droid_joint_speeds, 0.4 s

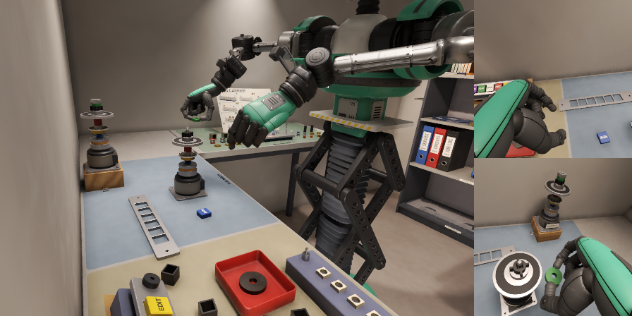R joints 90 64 -104 125 38 -72 120, 481 -210 226, 22 26 -94, 76 -65 0, 13, tips 18 27 107, 17 65 108, 6 45 63, -10 43 57, -22 42 51. L joints 86 64 -98 120 -137 48 -80, 504 138 248, 13 -47 -87, -97 -26 0, 19, tips 15 -23 124, 15 -71 126, 6 -43 74, -10 -41 66, -21 -39 59. Torso joints 350. Base. Camera 798 660 408, -46 -83 -31, -88 47 5

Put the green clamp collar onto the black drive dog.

[-0.03, -0.27, 0.06, -0.23, 0.05, -0.03, 0.01, 0.92, 0.000, 0.000, 0.000, 0.000, 0.000, 0.000, 0.000, 0.000, 0.000, 0.000, 0.000, 0.001, 0.001, -0.003, 0.003, 0.00, 0.00, 0.00, -0.01, 0.00, 0.00, 0.00, 0.80, 0.000, 0.000, 0.000, 0.000, 0.000, 0.000, 0.000, 0.000, 0.000, 0.000, 0.000, 0.000, 0.000, 0.000, 0.000, 0.000, 0.000, 0.000, 0.000]
